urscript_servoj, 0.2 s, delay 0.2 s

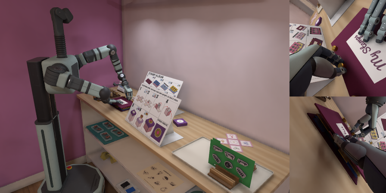R joints 67 -4 70 96 23 56 -72, 345 201 3, 14 14 -98, 66 72 20, 41, tips 58 74 73, 29 123 78, 4 132 82, -19 124 79. L joints 112 17 -33 96 -59 0 -64, 465 322 49, 0 0 -100, -68 73 0, 9, tips 11 -31 105, 18 -54 107, 3 -53 107, -8 -34 56. Torso joints 776. Base. Camera 556 -1409 690, 3 94 -34, 100 -3 0
servoj([1.1713, -0.0766, 1.2147, 1.6825, 0.3982, 0.9807, -1.2569]) # right
rq_move(126) # right
set_thumb([0.058, 0.074, 0.073]) # right
set_index([0.029, 0.123, 0.078]) # right
set_middle([0.004, 0.132, 0.082]) # right
set_ring([-0.019, 0.124, 0.079]) # right
servoj([1.9583, 0.3015, -0.5710, 1.6812, -1.0286, -0.0001, -1.1168]) # left
rq_move(225) # left
set_thumb([0.011, -0.031, 0.105]) # left
set_index([0.018, -0.054, 0.107]) # left
set_middle([0.003, -0.053, 0.107]) # left
set_ring([-0.008, -0.034, 0.056]) # left
set_torso([0.776])
set_base([0.000, 0.000, 0.0000])

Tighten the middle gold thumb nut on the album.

servoj([1.1580, -0.0750, 1.2328, 1.6720, 0.4395, 0.9692, -1.2498]) # right
rq_move(173) # right
set_thumb([0.057, 0.073, 0.073]) # right
set_index([0.029, 0.122, 0.080]) # right
set_middle([0.005, 0.122, 0.092]) # right
set_ring([-0.019, 0.124, 0.078]) # right
servoj([1.7748, 0.4056, -0.4401, 1.1188, -1.2408, -0.6714, -1.4169]) # left
rq_move(255) # left
set_thumb([0.010, -0.046, 0.100]) # left
set_index([0.017, -0.047, 0.106]) # left
set_middle([0.003, -0.047, 0.105]) # left
set_base([0.000, 0.000, -0.0002])
